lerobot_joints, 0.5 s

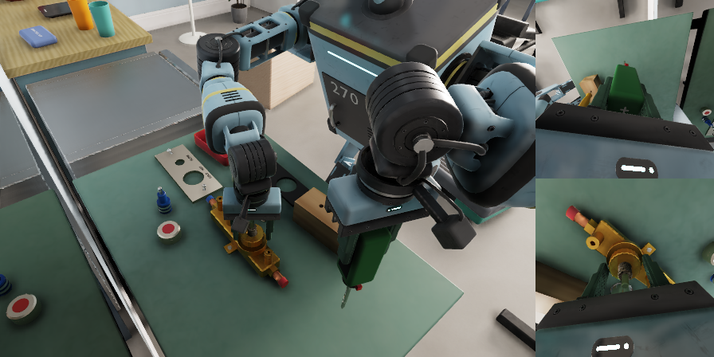R joints 113 -3 -99 71 -88 82 21, 500 77 906, 0 -1 -100, 80 -59 1, 60. L joints 143 53 -100 93 109 -103 109, 499 327 1137, -1 0 -100, 93 -37 -1, 42. Torso joints 431. Base. Camera 767 456 1517, -45 -56 -69, -79 61 2
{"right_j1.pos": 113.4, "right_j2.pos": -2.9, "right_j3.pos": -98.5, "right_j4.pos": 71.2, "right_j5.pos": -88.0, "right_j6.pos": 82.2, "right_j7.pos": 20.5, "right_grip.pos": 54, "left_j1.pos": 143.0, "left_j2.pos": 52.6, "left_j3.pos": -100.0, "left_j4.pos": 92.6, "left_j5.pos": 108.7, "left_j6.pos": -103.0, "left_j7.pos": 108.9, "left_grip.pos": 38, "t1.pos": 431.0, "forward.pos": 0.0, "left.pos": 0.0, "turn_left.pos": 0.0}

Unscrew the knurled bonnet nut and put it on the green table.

{"right_j1.pos": 113.4, "right_j2.pos": -3.1, "right_j3.pos": -98.6, "right_j4.pos": 70.9, "right_j5.pos": -87.8, "right_j6.pos": 82.1, "right_j7.pos": 88.1, "right_grip.pos": 54, "left_j1.pos": 143.1, "left_j2.pos": 52.6, "left_j3.pos": -100.0, "left_j4.pos": 92.5, "left_j5.pos": 108.7, "left_j6.pos": -103.1, "left_j7.pos": 108.9, "left_grip.pos": 27, "t1.pos": 431.1, "forward.pos": 0.0, "left.pos": 0.0, "turn_left.pos": 0.0}
